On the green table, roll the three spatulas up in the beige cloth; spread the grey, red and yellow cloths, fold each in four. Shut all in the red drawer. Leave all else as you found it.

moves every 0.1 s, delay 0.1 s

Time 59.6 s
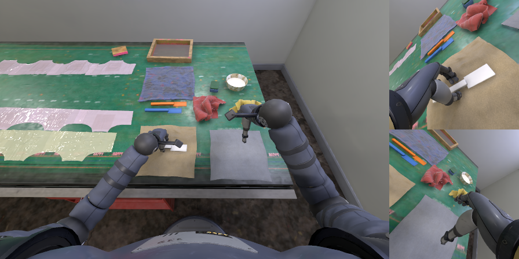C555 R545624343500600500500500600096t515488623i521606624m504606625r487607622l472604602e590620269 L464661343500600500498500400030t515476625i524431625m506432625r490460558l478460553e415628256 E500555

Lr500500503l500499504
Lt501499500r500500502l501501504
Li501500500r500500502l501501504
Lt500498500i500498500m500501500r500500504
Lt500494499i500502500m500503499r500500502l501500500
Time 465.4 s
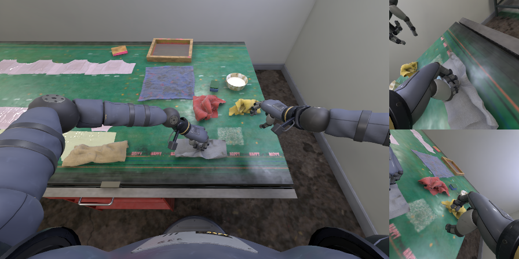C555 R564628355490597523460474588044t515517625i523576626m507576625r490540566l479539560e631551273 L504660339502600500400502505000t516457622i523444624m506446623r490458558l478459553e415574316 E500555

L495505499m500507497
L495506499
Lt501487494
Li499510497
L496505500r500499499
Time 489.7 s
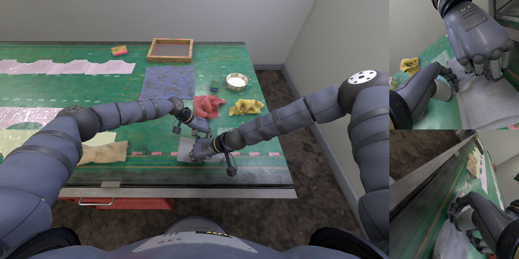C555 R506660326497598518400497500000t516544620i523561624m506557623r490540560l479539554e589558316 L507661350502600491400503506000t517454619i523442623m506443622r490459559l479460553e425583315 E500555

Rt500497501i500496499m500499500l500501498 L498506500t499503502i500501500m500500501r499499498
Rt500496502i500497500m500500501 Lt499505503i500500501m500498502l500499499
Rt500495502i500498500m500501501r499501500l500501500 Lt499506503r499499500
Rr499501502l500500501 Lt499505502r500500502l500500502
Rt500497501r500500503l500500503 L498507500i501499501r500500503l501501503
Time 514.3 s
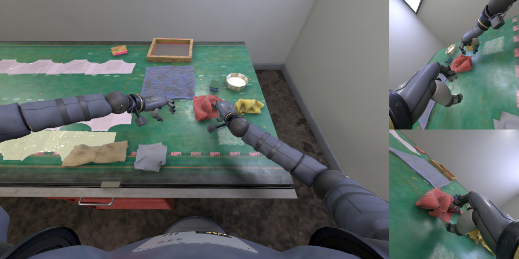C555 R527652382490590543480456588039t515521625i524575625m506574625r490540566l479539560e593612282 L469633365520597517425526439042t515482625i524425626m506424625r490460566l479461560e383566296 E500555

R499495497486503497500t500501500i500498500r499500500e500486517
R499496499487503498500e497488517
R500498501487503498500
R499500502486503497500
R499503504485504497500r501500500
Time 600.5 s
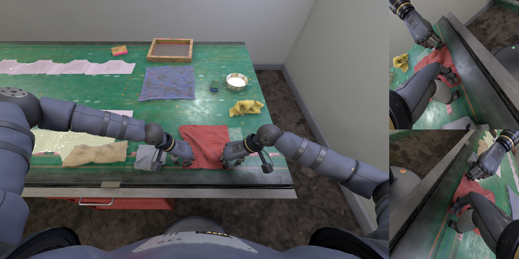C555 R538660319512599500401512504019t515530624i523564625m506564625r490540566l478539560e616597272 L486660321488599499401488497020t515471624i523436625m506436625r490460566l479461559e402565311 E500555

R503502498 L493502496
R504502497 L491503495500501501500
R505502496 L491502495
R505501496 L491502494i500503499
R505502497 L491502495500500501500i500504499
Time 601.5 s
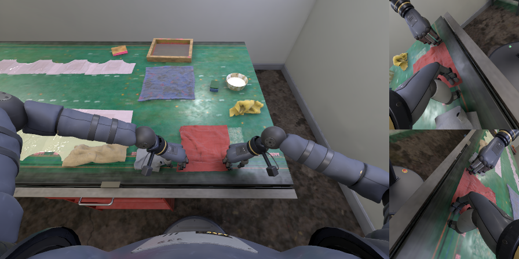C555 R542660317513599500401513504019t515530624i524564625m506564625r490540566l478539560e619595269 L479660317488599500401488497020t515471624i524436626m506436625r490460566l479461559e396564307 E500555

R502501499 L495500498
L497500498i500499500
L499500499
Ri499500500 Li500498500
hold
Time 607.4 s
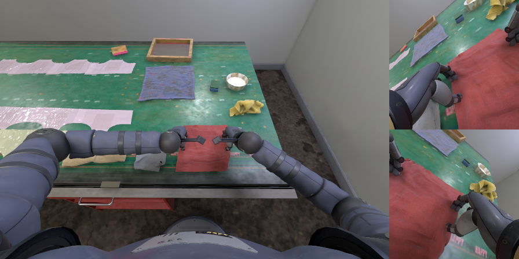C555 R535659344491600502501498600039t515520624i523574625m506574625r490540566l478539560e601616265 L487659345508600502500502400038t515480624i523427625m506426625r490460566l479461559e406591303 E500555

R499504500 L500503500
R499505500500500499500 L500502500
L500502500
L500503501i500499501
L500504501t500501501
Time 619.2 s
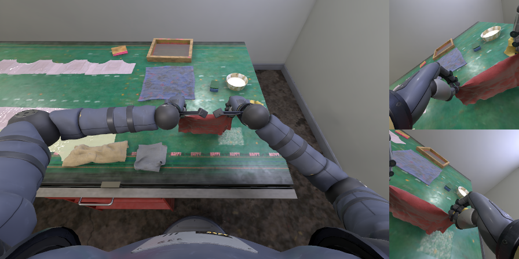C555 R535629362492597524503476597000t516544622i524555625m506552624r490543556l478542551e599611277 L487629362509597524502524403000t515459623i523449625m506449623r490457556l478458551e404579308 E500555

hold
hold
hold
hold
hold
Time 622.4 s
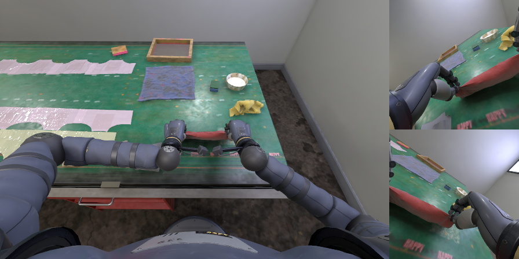C555 R535642345492590543504457590000t516544622i524554625m506552624r490543556l478542551e603617253 L487642345509590543503543410000t514459623i523449625m506449623r490457556l478458551e404594300 E500555

R500510488503501500500 L500509488503499500500e503507497
R500510488503501500500 L500509488503499500500e503508496
R500509489503500500500 L501510489502500500500
R500509489503500500500 L500510489502500500500
R500509488503500500500 L500509488503500500500
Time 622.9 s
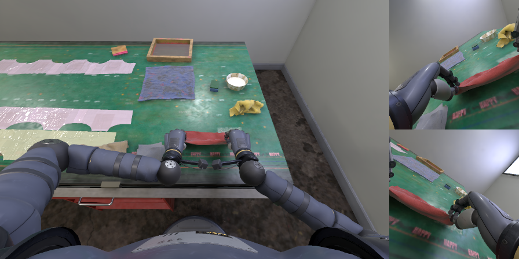C555 R535646339492587548504452588000t516544622i524554625m506552624r490543556l478542551e603618247 L487646340508588548504547412000t515459623i523449625m506449623r490457556l478458551e405597299 E500555

R500509488503500500500 L500509488503500500500
R500509488 L500508488503500500500
R500508488502500500500 L500508488503500500500
R500508488503501500500e500499488 L500509488503499500500
R500508488503501500500 L500509488503499500500
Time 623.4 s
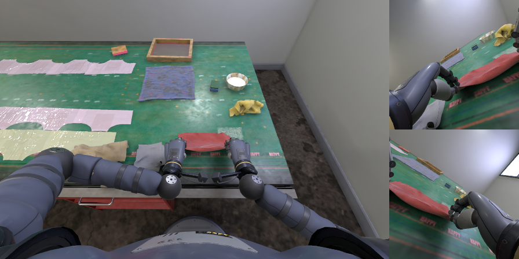C555 R535651333492585552505448585000t516544622i524554625m506552624r490543556l478542551e603619239 L487651333508585553504552415000t515459623i523449625m506449623r490457556l478458551e406602295 E500555

R500509488503500500500 L500509488502500500500
R500509488503500500500 L500508488502500500500e504506497
R500508488503500500500 L500508487503500500500
R500508488502500500500 L500508488503500501500
R499507490502500500500 L500506491
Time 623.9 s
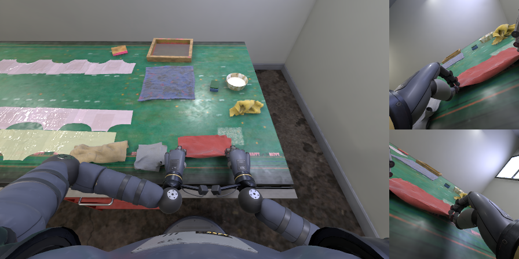C555 R535656326492582557505443582000t516544622i524554625m506552624r490543556l478542551e602619232 L487656327508582557504557418000t515459623i523449625m506449623r490457556l478458551e408606292 E500555

R499505492 L500505492501500500500
R500502496
hold
hold
hold
L500500500
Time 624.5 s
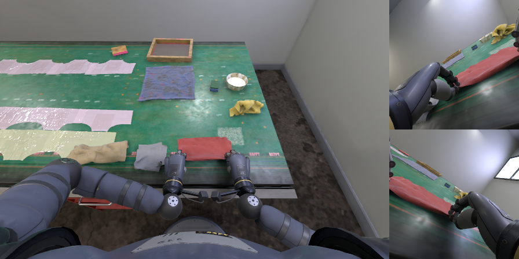C555 R535657324493581558505442581000t516544622i524554625m506552624r490543556l478542551e602619228 L487657324508581558504558419000t515459623i523449625m506449623r490457556l478458551e409608290 E500555

Rt501512495i498494497m500495497 Lt502486494i499507497m500503498r500500501
R500500499t500499499i499502499m500504499r500499502l501499503 L500500499t501498499i500497500m500495501r500500503l500500502
Rt499485502i500511501m500514501r500498507l501497505 L500499498t501512501i501486501m500485502r500502508l501503505
R500499498t499480503i500514501m500516502r500498508l500498504 Lt500517502i500483501m500483503r500501506l501504506
Rt499482502m500513502r500499506 Lt500516502m500487502r500501503l501502506
R500499498t499491500r500500504l500500502 L500499498r500500502
Rt500497500m500502500 Lr500500502
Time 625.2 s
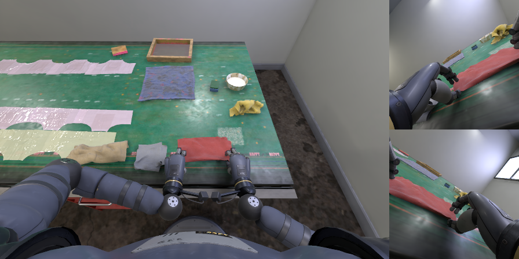C555 R535657323493581558505442581026t515527624i523568625m506568625r490540564l478539556e602618228 L487657324508581558504558419026t515473624i523433626m506432625r490459563l479462557e409609290 E500555

R500499499 L500500498r500500502
R500499499l501500502 Lr500500502
R500499498 L500499499
L500499499r500501501
Rl500500501 Lt500499500
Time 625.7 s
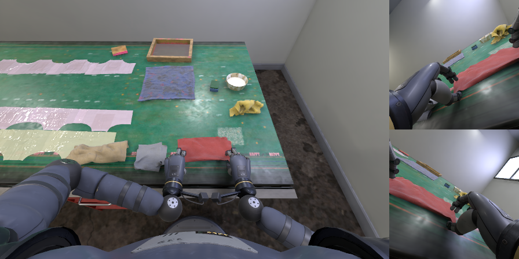C555 R535657322493581558505442581031t515524624i523570625m506570625r490540566l479539559e603618228 L487657323508581558504558419031t515476624i523431626m506430626r490459566l479461559e409609290 E500555

hold
hold
R500498496500501500500 L500497496
R500495492 L500494492499499500500
R499492491498500500500 L500491490498499500500e500499501
R500489492496500499500 L500489492497500500500e498496503
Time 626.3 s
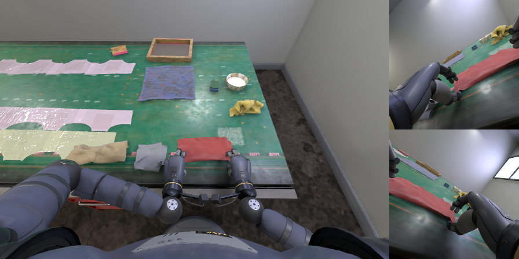C555 R535656321493581558506442581031t515524624i523570625m506570625r490540566l479539560e603618226 L487655321507581558505558418030t515475624i523431626m506430626r490460566l479461559e408609289 E500555

R501487496495498499500 L499487496496502500500e492492504
R503486500495495500500 L497485500495505500500e487487505
R504484503494492500500 L495484503493508500500e481480507
R505483503492490499500 L494484503492510500500
R505484502493490499500 L495485502493510501500
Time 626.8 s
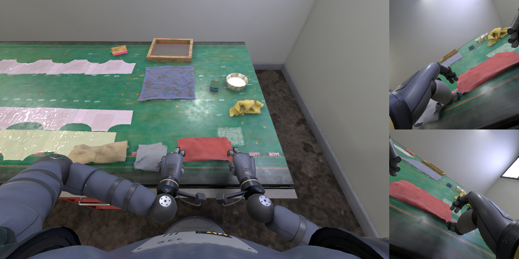C555 R536649319490586550499450586031t515524624i523570625m506570625r490540566l479539560e609613230 L486648319511586550499550413030t515475624i523431626m506430626r490460566l479461559e403603292 E500555

R504487501494492500500 L496488501494508501500
R502493501497496500500 L498493500
L499498500499501500500
hold
hold
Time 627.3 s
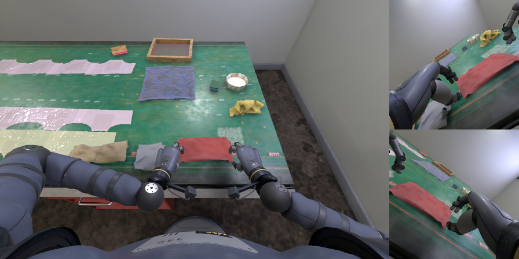C555 R537643319485590541489457590031t515524624i523570625m506570625r490540566l479539560e617606236 L484643319515590540488542410030t515475624i523431626m506430626r490460566l479461559e396595293 E500555

R500498500499497500500t500495500i500505500m500505500 L500498504499503501500t500505500i500495500m500495500
R499496501497493499500 L501497509498507501500
R498495501496490499500 L501495513497510502500
R497494501496487499500m500501500 L501494515497512503500t500502500e489474508
R497494501496486498500 L502494515496513503500
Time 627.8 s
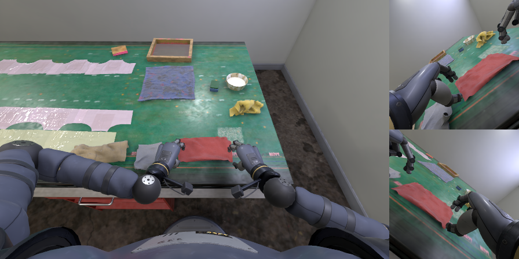C555 R537642319483592536480461590040t515520624i523574625m506574625r490540566l479539560e621602240 L485642322517592536479539411039t515480624i523426626m506426626r490460566l479461559e393590294 E500555

R497495501496487498500 L503495515496513503500
R496496501496487498500 L503495515497513502500
R495496501497487497500 L503496515497513502500
R494496501497487497500 L504497514496513503500
R494497502497487497500 L505498514496513503500e503476511
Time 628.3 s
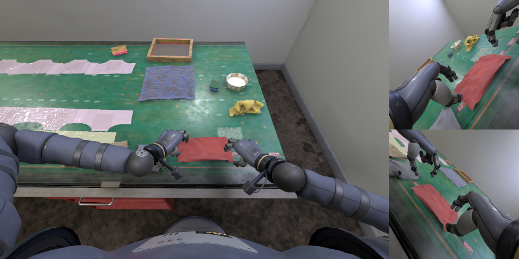C555 R534639319479595525456468584040t515519624i523574625m506575625r490540566l479539560e626592250 L486639330520595526455532417040t515481624i523426626m506425626r490460566l479461559e388576298 E500555

R495498502497487497500 L506498513497513503500
R494498501497487497500 L506498513498513503500
R493498501498487497500 L506498512497513502500
R493499501498487497500 L506499511497513502500
R493500501498487496500 L507499511498513503500
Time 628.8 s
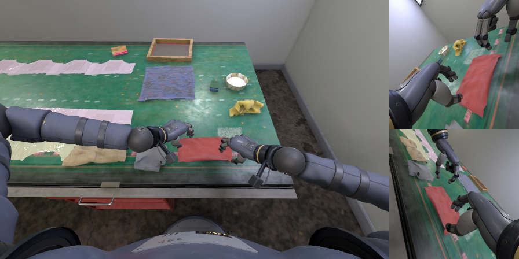C555 R531638320480597515434476571040t515519624i523574625m506575625r490540566l479539560e627586259 L490639337519597515434524429040t515481624i523426626m506425626r490460566l479461559e391564304 E500555

R492500502498487496500 L508500511498514503500
R490500502499486495500 L510501512497515503500
R488501503500485495500e492496524 L512502512497515503500
R487503505501484495500 L514503512497516503500
R486503506502484494500 L515504512497517504500
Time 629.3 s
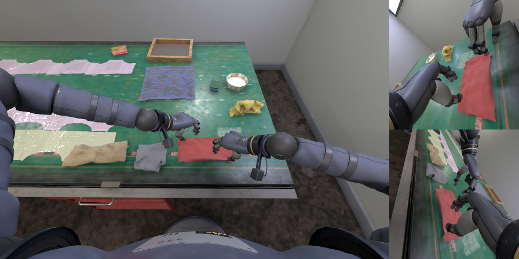C555 R526639321486599508416484552040t515519624i523574625m506575625r490540566l479539560e625584271 L495639343517598505416517449040t515481624i523426626m506425626r490460566l479461559e403550313 E500555

R485504507503484494500 L516505512497517504500
R485505507503484494500 L517505511497517504500
R485506507504485494500 L518506510498517503500e547493509
R485506507504485495500 L517507509498516503500e534506506
R486508506504487496500 L515509508498514504500e528513505
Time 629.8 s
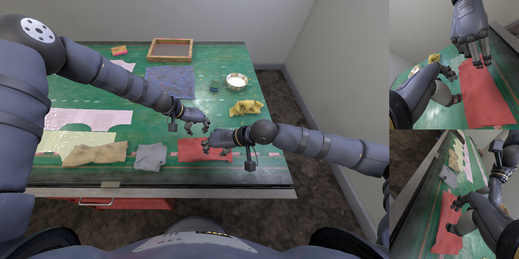C555 R518642325495599510403492523040t515519624i523574625m506575625r490540566l479539560e616585284 L503642350510599496403509479040t515481624i523426626m506425626r490460566l479461559e431537321 E500555

R487508506504489497500 L513508507498513503500e526514504
R490509505503490497500 L512508505499511502500e520513502
R493509505503492498500 L510508504500508502500e516514502
R495510504502496499500 L507508503500505501500e510512501
R497512503501498499500 L503508502500503501500e502513501
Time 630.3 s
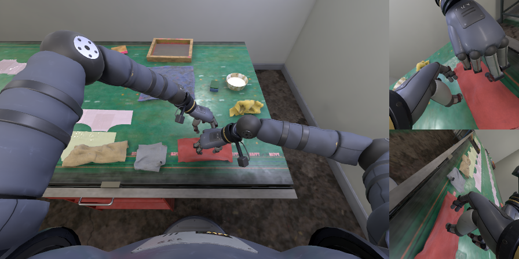C555 R512647328498599516400498501040t515519624i523574625m506575625r490540566l479539560e608587292 L511647353502600492400502503040t515481624i523426626m506425626r490460566l479461559e445545323 E500555

R499518502 L501508500e500511501
R499522501 L500508500e499508500
R500521500 L500507500e499509501
R501517500 L500506500e497507500
R500509500
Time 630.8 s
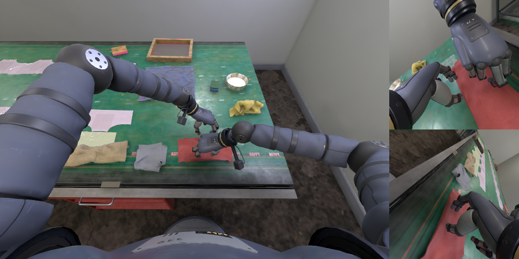C555 R511656329499599517400499500040t515519624i523574625m506575625r490540566l479539560e606590292 L511651353501600491400502504040t515481624i523426626m506425626r490460566l479461559e445550323 E500555

hold
hold
R500500500
L500500500
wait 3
R500501500
hold
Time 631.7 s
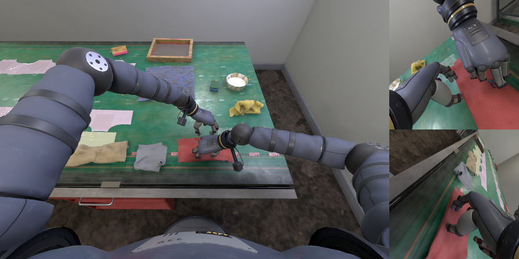C555 R511659329499599517400499500040t515519624i523574625m506575625r490540566l479539560e606592292 L511652354501600491400502504040t515481624i523426626m506425626r490460566l479461559e444551323 E500555

R500501500
R500502500
Ri501500500
hold
hold
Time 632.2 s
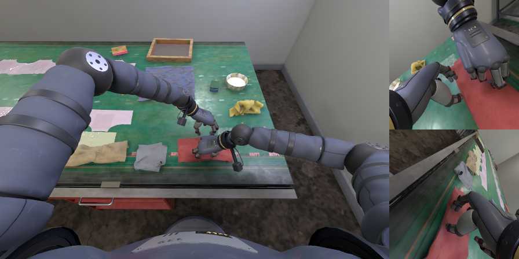C555 R511660329499599517400499500040t515519624i523575625m506575625r490540566l479539560e606592291 L511652353501600491400502504040t515481624i523426626m506425626r490460566l479461559e444551323 E500555

R500500500
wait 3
R500501498
R500502497
R500502496
R500502494
R500502494
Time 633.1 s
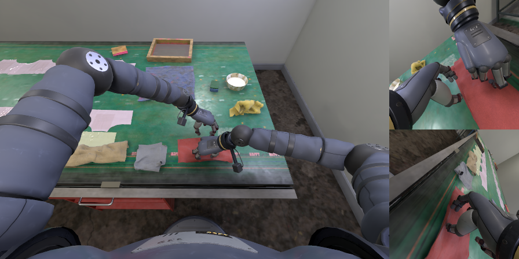C555 R511660329498599517400498500040t514519624i524574625m506575625r490540566l479539560e606592291 L511652353501600491400502504040t515481624i523426626m506425626r490460566l479461559e444551323 E500555

R501502494
R501503494
R500503495
Rt502500500
hold
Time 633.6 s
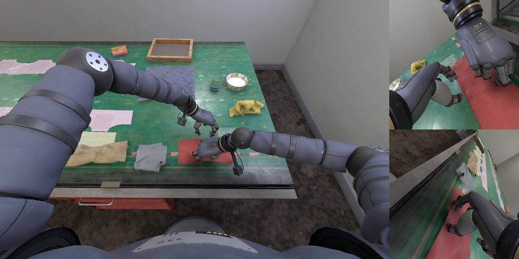C555 R511660327498598517400498500040t514519624i523574625m506575625r490540566l479539560e606592290 L511652353501600491400502504040t515481624i523426626m506425626r490460566l479461559e444551323 E500555

Ri500501500
hold
Rt503500500
hold
Ri501501500 L500500499
L500504499
L500507498
Rt503500500i501501501 L500511497e495514500
L500514496e491517499
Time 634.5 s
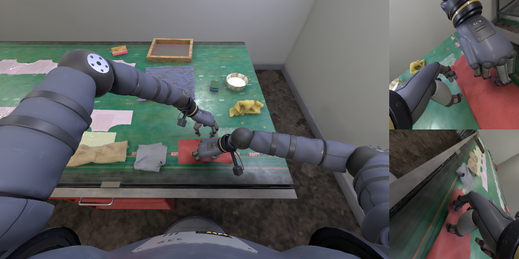C555 R511660327498598517400498500040t514519624i523574625m506575625r490540566l479539560e606593290 L511654353501600491400502504040t515481624i523426626m506425626r490460566l479461559e444552323 E500555

Ri502501501 L499513497500499499500
L500509497
Ri502502500 L500504499
Ri501503500
Rt501501501
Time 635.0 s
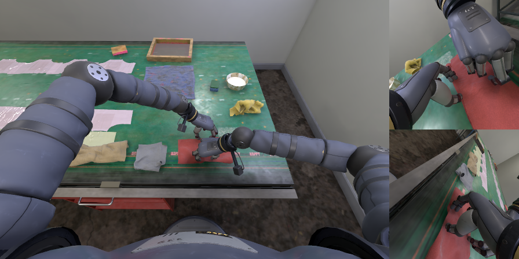C555 R511659327498598517400498500040t516519624i524573626m506575625r490540566l479539560e607592290 L511659352502600491400503503040t515481624i523426626m506425626r490460566l479461559e442558323 E500555

hold
hold
Rt502500500 L500502499
R500504499 L500503500
L500503500
Rt502500500 L500504500
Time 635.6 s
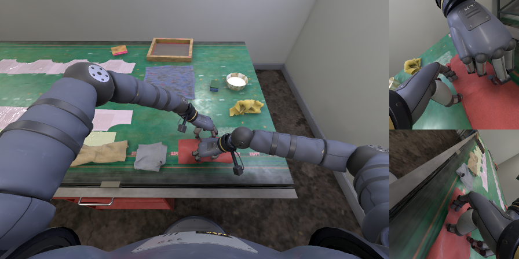C555 R511659327498598517400498500040t515519625i524574625m506575625r490540566l479539560e606592290 L511659352502600491400503503040t515481624i523426626m506425626r490460566l479461559e442559323 E500555

R500505499
hold
L499504500
hold
Lm500500499
hold
Ri500502501 Lt499500500
hold
Rt501505500i500497501m500496500 Lt500496500i500505500m500503501
Rt501513500i500488500m500488500 L500504500t500488500i500512500m500511501
Rt500510500i500491500m500491500 Lm500511500
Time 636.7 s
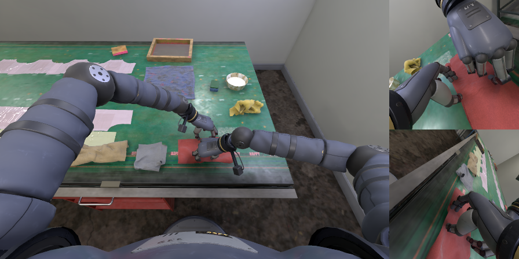C555 R511659327498598517400498500037t515520625i523573626m506572625r490540566l479539560e606592291 L511660352502600492400502503038t515480624i523428626m506427625r490460566l479461559e442559323 E500555

R502506500t501510498i500492498m500496499r500500499l500500499 Lt500500499m500506500
Rt501516495i499486496m500493497r500500497l501500497 Lt500496499m500502499
Rt502521493i499484496m499491496 Lt500488497i500505498m500504498r500500499l500500499
Rr500500497l501501497 Lt501479496i499508497m500507497r500500497l500500497
R503506501t501508497m500496499r500500497l501500497 Lt502473493i499510496m500509496
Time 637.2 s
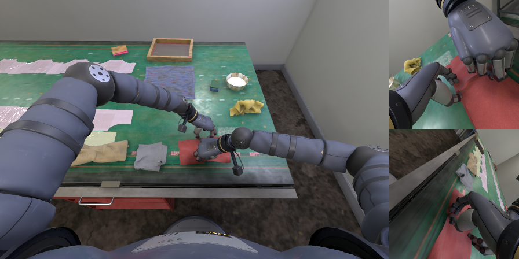C555 R511660327498598517400497500000t516545620i523561624m506558622r490540564l479539557e607593291 L511660352502600492400502503024t515478624i523440625m506437624r490460566l479461559e443559323 E500555

Rt500504499i499492498m500497500r500500497l500500498 Li499506498m500506498r500500497l501499497
Rt500502500i499493499r500500497l500500498 Li499504499m500504499r500500497l501499498
R504506500t500500501i499494499m500498500r500500497l500500498 L500503500t501492498r500500497l501499498
Rt500498501i500495499m500499500l500501498 L500504501t500494499i500504500m500502500r500500497l500500498
Rt500496502i500496499m500500501r500501498l500501498 L500504501t500496499i500503500r500500497l500500498
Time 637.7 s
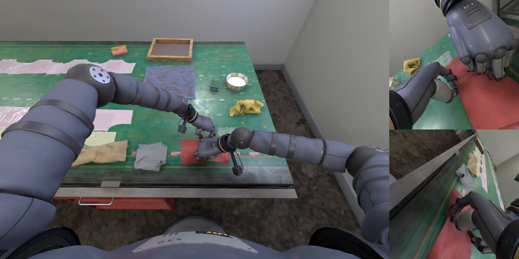C555 R510660327497598517400497500000t516544621i523559625m506557623r491540559l479540553e607593291 L512660352503600491400503503001t516460621i522446623m506444622r490460560l479460554e443560323 E500555

Rt500495502i500497500m500501501l500501499 L500505500t500498500i500502500m500501501l500500498
R504506500t499495502m500502501r499502500l500501500 L500506500t500500501i500501500m500500501r500499498l500499498
Rt499496502i500498500r499501501l500500502 Lt500502501i500500501
Rt500497501r500500503l500499503 Lt499503501m500498501r500498500l500499500
Rr500499503l500499503 L500505500t499504501i501499501r500499501l500500502
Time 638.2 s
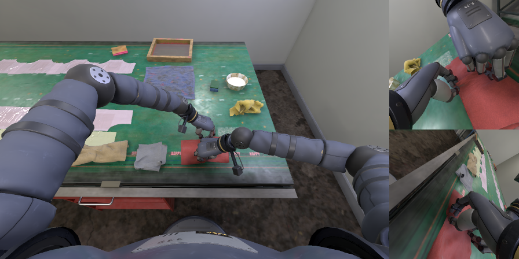C555 R510659327497598517400497500006t515538624i523559625m506559624r490542559l478541553e607593291 L512660352503600492400503503001t516462622i523447624m506444623r490459558l478459552e442560324 E500555

Rr500499503l501499503 Lm500498502r500499502l500501503
Rt500499501r500500503 Lt499504501i501498501r500500503l501501503
Rr500500502l501500502 Lr500501503l501501503
R504506500t500499500r500500502 Lm500498501r500501503
Rl500500501 Lt499504501i500497501l500500502
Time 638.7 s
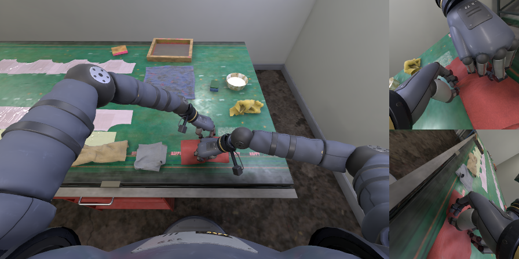C555 R511659327497598517400497500008t515537624i523560626m506559624r490541564l479540557e607593291 L512660352503600492400503503002t516463623i523447624m506444624r491459562l479460556e443559323 E500555

Rl500500501 Lr499500502
Ll500500501
Rr500500501 Lt499505502
Rm500500501 Lr500500501l500501501
Rt500501500i500497500m500499501 Lt500503501i501498501
Rt501507498i500494498m500496499r500500499 Lt500497499i500501500m500501500
Rt501515495i499490497m500493497r500500497l500500498 Lt501490497i499505499m500505499r500500497l501499498
Rt502518493i498488496m500492496 Lt501485494i499507497m500507497
Rm500494497r500500497l501500498 Lt501484494i499508497m499507497l501499497
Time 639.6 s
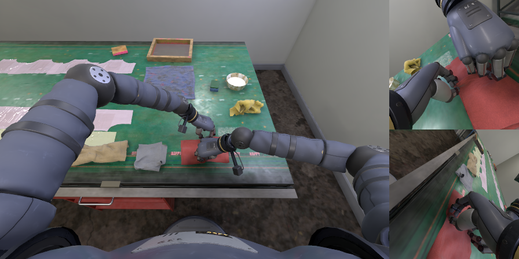C555 R511659327497598517400497500000t516542622i524558625m506555624r490541564l479540558e607593291 L512660352503600492400503503002t516462623i523447624m506444624r490459564l479461558e443559323 E500555

Ri498488496r500500497l501501498 L499505500t501484494m499506497r500500497
R504507501l501501498 Li498508497l500500498
Rt502513494m499494497r500500497l500500498 Lt501484494r500499497l500500498
R504506501t502514494m499493497l500500498 Lr500499497l500499498
Rr500501497l500500498 Li498509497m500506498l500499498
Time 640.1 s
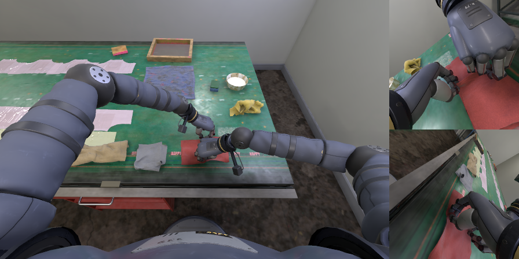C555 R510659327497598517400497500000t516543622i523558626m506555624r490541559l479540554e607593291 L512660352503600492400503503000t516461623i524447624m505447623r490459559l479460554e443559323 E500555

Rl500501498 Lr500499498l500499498
L499506500
Rr499501499l500501499 Lt501483493m500506497r500499499l500499499
L499505500i497509496
Rr499501499
R504507500r500501499
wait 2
R504505501 L499504501
R504504501 L499502501
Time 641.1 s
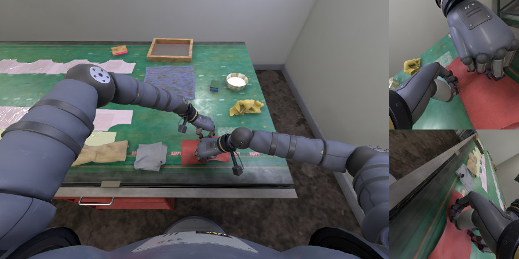C555 R511659327497598517400497500000t516543622i524558626m505554624r490543556l478542551e607593291 L512660352503600491400503504000t516462623i523448625m506448623r490458556l478458551e443559323 E500555

R504501500 L499500501e497501500
R503499500 L499497501e495500500
R501497500i498488496 L499495500e495498500
R500494500t501508497i499491497m500496498 L500493500e496496500
R500493501t500503499i499494498m501499499 L500493500e496497500
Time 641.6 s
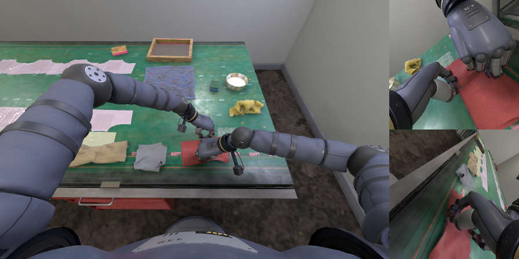C555 R511659326499599517400499500000t515542622i524556625m505555624r490543556l478542551e607592290 L511659351502600491400503503000t515461623i522448625m506448623r490458556l478458551e440559323 E500555

R500494500t501504499 L500494500t502483494e495499500
R500494500m500498500 L500494500
R500494500 L500493500
R500494500 L500493500i499511496e497496500
R500494500 L500494499m500506497e496498500
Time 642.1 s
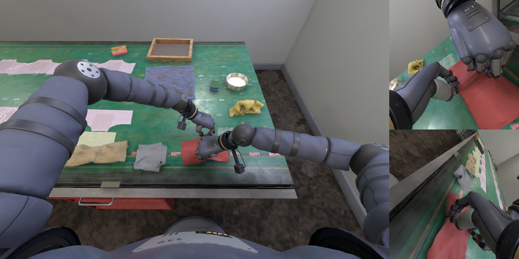C555 R511655326499599517400499500000t515542623i524555625m506555624r490543556l478542551e607591290 L511655351502600491400503503000t516460623i523447625m506448623r490458556l478458551e439557323 E500555

R500494500 L500494499e495500500
R500495500 L500494500t502485494m500504499e496499500
R500496500 L500496500i496511496e498499500
R500497500 L500496500t502485494e498499500
R500498500 Li496512496e497502500
